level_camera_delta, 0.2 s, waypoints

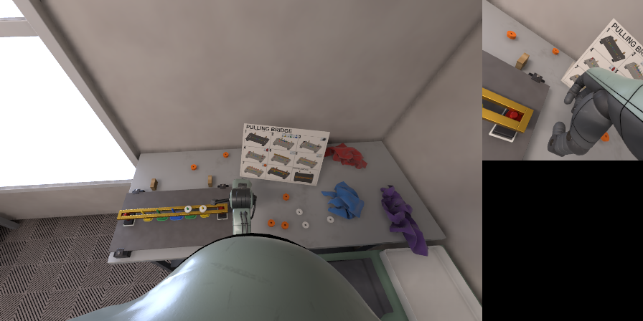R -13 824 406, -2 100 -4, 7 4 100, 25, tips 22 25 129, 22 87 130, 8 52 89, -13 48 79. Base. Head 10 53. Camera 948, 0 80 61, 100 0 0

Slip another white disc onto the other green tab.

R559515503501506499501t500500500i500500500m500500499r500500499 B500500500 E499500
